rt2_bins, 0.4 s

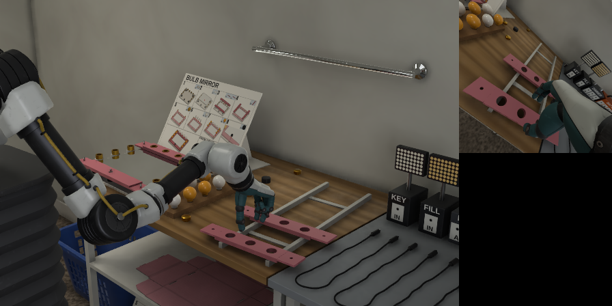R 513 -390 91, 0 0 -100, 100 0 0, 57, tips 15 11 125, 24 82 125, 6 83 126, -10 40 66, -21 39 60. Base. Camera -616 -1257 779, 73 60 -34, 64 -77 -1

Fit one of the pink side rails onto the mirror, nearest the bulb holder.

0 135 137 125 128 128 130 104 128 128 128 128 128 128 128 128 128 128 128 128 128 128 128 128 128 128
